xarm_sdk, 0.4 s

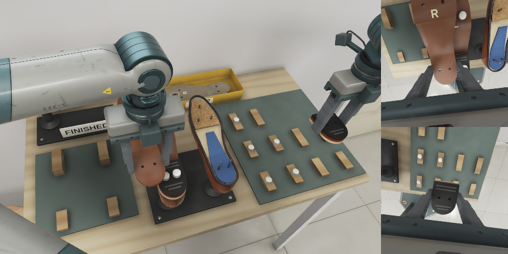R 468 -177 211, 0 0 -100, 18 -98 0, 63. L 397 275 217, 0 1 -100, 17 -98 -1, 63. Base. Camera 77 268 736, 61 -14 -78, -14 -99 7
right.set_servo_cartesian([468.0, -176.9, 211.5, 180.0, -0.1, 10.1])
right.set_gripper_position(416)
left.set_servo_cartesian([396.5, 274.7, 216.5, -179.5, 0.1, 10.1])
left.set_gripper_position(417)
base.move(0.0, 0.0, 0.0)

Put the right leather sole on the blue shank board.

right.set_servo_cartesian([467.9, -177.3, 211.7, 180.0, -0.1, 10.1])
right.set_gripper_position(348)
left.set_servo_cartesian([405.9, 160.8, 215.8, -180.1, 0.0, 10.0])
left.set_gripper_position(350)
base.move(0.1, 0.0, 0.0)
